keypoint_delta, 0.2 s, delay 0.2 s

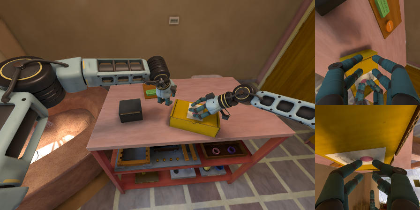R 183 412 436, -60 70 39, -51 4 -86, 20, tips 18 -19 131, 19 18 131, -19 19 131, -19 -18 131. L 54 358 469, 24 85 47, 38 -53 76, 20, tips 18 18 131, 19 -18 131, -19 -18 131, -19 18 131. Base. Head 10 41. Camera 512, 0 66 75, 100 0 0

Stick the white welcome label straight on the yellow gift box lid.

R497508492507491517503499509t500500500i500501501m500500500r500500500 L500500501501499503498503496i500501500m500500500r500500500 B500500500
